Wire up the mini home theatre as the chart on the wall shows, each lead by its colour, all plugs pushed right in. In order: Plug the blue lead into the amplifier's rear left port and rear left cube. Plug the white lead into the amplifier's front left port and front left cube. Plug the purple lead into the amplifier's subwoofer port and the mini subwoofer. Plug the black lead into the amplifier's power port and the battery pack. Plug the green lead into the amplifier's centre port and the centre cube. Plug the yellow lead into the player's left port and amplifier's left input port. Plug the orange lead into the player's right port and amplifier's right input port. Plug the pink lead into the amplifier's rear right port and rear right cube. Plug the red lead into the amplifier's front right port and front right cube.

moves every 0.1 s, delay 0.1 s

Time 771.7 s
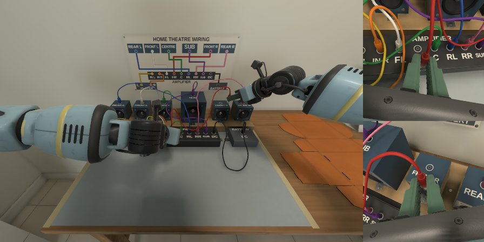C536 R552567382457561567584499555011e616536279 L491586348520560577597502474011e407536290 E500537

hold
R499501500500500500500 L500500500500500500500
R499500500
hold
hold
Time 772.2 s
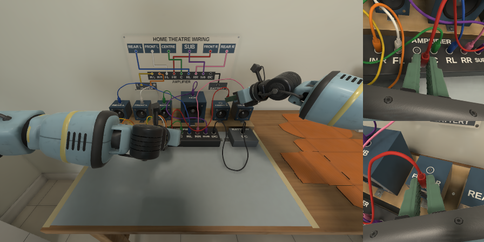C536 R551569383456557569585501553011e616538279 L491587349519558579597500476011e407538290 E500537

hold
hold
hold
hold
hold
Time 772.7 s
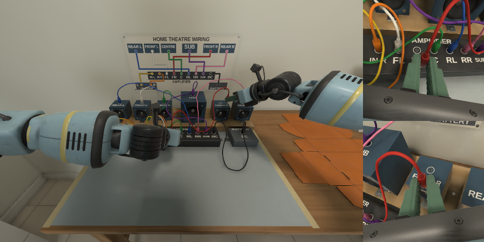C536 R551569383456557569585500553011e616538279 L491587349519558579597500476011e407538290 E500537

hold
hold
R497501510 L500503502
R495501519501500501500 L500506504501500500500
R493503523 L500508510
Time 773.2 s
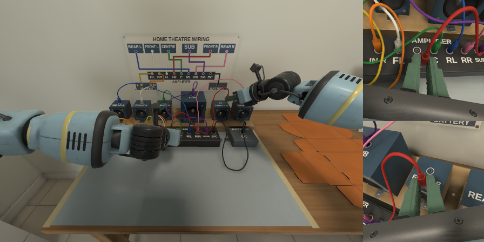C536 R550569385456557569585500553011e614538280 L491587349519558579597500476011e407538291 E500537

R494503522 L500507515
R496503515501501500500 L500504518501500499500
R499505507 L499502518e503500501
R500506503 L499501514
R501506501 L500499510
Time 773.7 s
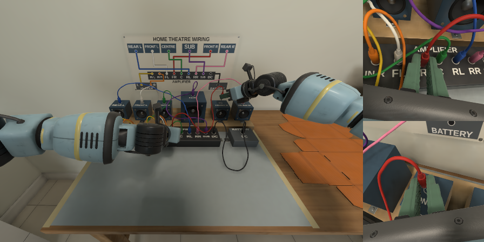C536 R547571394456556570585501553011e606541286 L491591357520557580597499476011e409541291 E500537

R500505500
hold
L500500500
hold
hold
R500501500 L500502500
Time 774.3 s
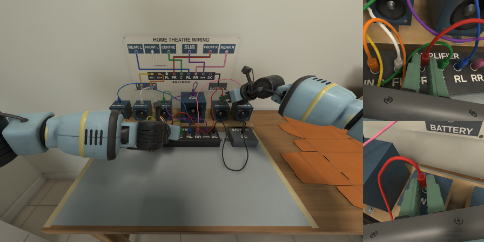C536 R548573394456556570585501553011e606542286 L491591360520556580597499476011e409541292 E500537

R500503500 L500504500
R500505500 L500505500
R500506500 L500506500
R500510500 L500510500
R500516500 L500516500
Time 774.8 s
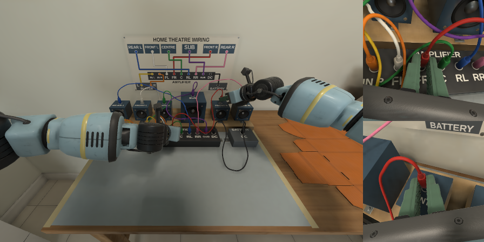C536 R548574394456556570585500553011e606543286 L491593360520556580597499476011e410542292 E500537

R500520500 L500519501
R500521500 L500520501
R500521500 L500518501
R500515500
R500509500 L500509500e502497501
